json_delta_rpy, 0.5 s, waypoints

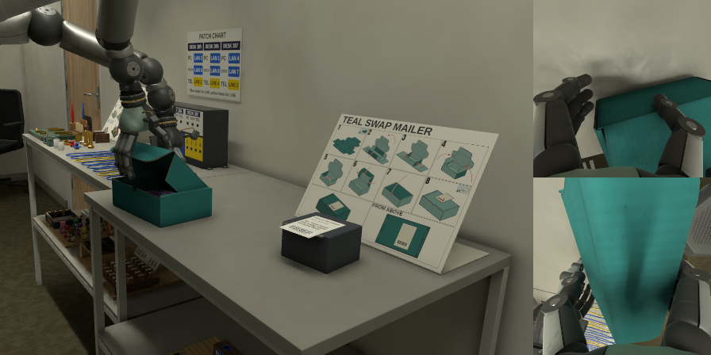R 557 2 134, 23 2 -97, -97 -6 -23, 109, tips 0 -66 145, 23 61 148, 0 61 148, -23 60 148. L 684 79 58, 6 -23 -97, -17 -96 21, 90, tips 0 56 144, 23 -51 147, 0 -51 147, -23 -51 147. Base. Camera 19 -1036 367, 65 72 -22, 75 -66 4

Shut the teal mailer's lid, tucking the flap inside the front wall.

{"right": {"position": {"x": -19.8, "y": -1.7, "z": 16.5}, "rotation": {"roll": -0.5, "pitch": 8.2, "yaw": -0.4}, "grip": 0.89, "thumb": {"thumb_x": 0.0, "thumb_y": -0.1, "thumb_z": -0.1}, "index": {"index_x": 0.0, "index_y": 2.3, "index_z": -1.1}, "middle": {"middle_x": 0.0, "middle_y": 2.9, "middle_z": -1.0}, "ring": {"ring_x": 0.0, "ring_y": 2.9, "ring_z": -1.0}}, "left": {"position": {"x": 0.3, "y": -0.2, "z": -0.3}, "rotation": {"roll": -0.1, "pitch": -0.1, "yaw": -0.2}, "grip": 0.70, "thumb": {"thumb_x": 0.0, "thumb_y": -1.6, "thumb_z": 0.8}, "index": {"index_x": 0.0, "index_y": -0.2, "index_z": 0.0}, "middle": {"middle_x": 0.0, "middle_y": 0.4, "middle_z": 0.0}, "ring": {"ring_x": 0.0, "ring_y": -0.3, "ring_z": 0.0}}, "base": {"forward": 0.0, "left": -0.1, "turn_left": 0.0}}
